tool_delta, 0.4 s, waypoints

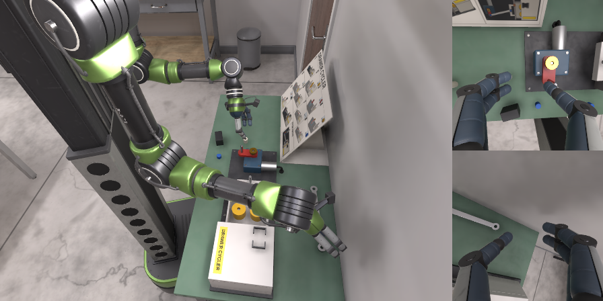R 211 705 275, 59 78 -22, 28 -45 -85, 48, tips 0 -33 145, 12 32 147, -12 32 147. L 14 768 753, 23 97 -9, -24 -4 -97, 52, tips 0 35 145, 12 -34 146, -12 -34 146. Base. Camera 901, -6 76 64, 100 8 0

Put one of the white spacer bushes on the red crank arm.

R500500500500500500501t500500500i500500500m500500500 L456450541502526463501t500500500i500500500m500500500 B500500500
